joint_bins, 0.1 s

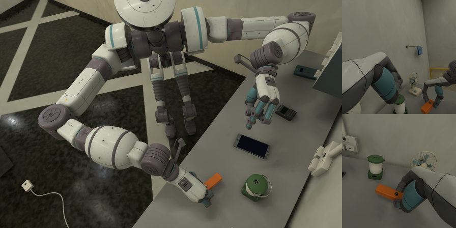R joints 129 32 -92 97 -102 47 -132, 814 91 64, -9 31 -95, 88 48 7, 24, tips 22 36 153, 29 80 154, 6 80 154. L joints 83 83 -28 134 51 -42 74, 685 277 281, 56 -47 -68, -80 -11 -59, 0, tips 30 -54 100, 26 -60 154, 8 -54 93. Torso joints 287. Camera 990 73 875, -56 -7 -83, 11 98 -16

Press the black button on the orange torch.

130 127 130 136 118 133 154 19 128 128 128 128 128 128 128 128 128 133 117 123 126 130 121 112 0 128 128 128 128 128 128 128 128 128 128
